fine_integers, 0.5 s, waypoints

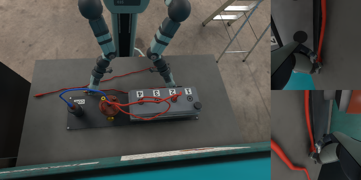R 533 -246 14, 2 -63 -78, 100 2 0, 0, tips 12 33 104, 14 54 105, 6 38 53, -8 34 49. L 537 262 14, 0 65 -76, -100 0 0, 0, tips 12 -33 103, 13 -50 105, 5 -38 53, -9 -35 47. Base. Camera 869 -65 829, -37 10 -92, 9 99 7
53330,-24552,1375,18046,18422,-6383,20,1189,3313,10354,1375,5436,10488,567,3751,5349,-801,3449,4852,53690,26198,1400,-18061,18128,6750,0,1153,-3327,10332,1314,-5002,10519,516,-3777,5265,-857,-3540,4709,0,0,0

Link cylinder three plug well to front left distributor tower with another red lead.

53414,-23133,7964,19534,19057,-5342,0,1484,4505,9856,1554,3935,9986,567,3795,5271,-901,3580,4703,53648,24838,7902,-19866,18265,5573,0,1545,-4445,9943,1613,-3294,9917,515,-3822,5219,-880,-3661,4611,-4,-13,3
